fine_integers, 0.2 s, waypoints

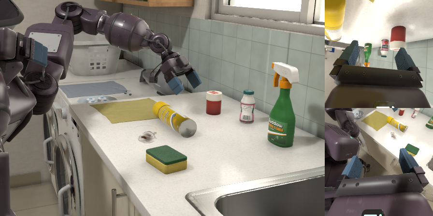R 457 -57 1188, -1 92 -40, 99 8 14, 94. L 614 564 1010, 64 -16 -75, 29 96 3, 93. Camera 1045 -734 1330, -36 89 -28, 93 38 1
45660,-5714,118797,-13933,-16502,-10653,9400,61449,56397,101034,3644,23981,-914,9314

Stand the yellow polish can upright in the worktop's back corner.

45641,-5747,118826,-13938,-16502,-10664,9400,60185,52945,101196,5726,24459,-1433,9314
